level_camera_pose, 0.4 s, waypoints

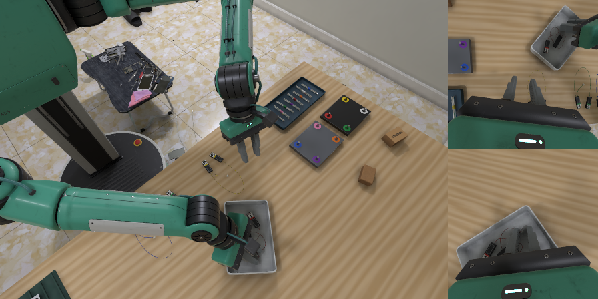R 66 666 94, 56 80 -22, -36 0 -93, 18. L 63 579 330, 21 92 -34, -85 0 -53, 28. Camera 691, -1 86 51, 100 1 0
R517667274556580478464500407018 L516645333521592466415500447028

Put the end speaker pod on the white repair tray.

R517665274556580478464500407018
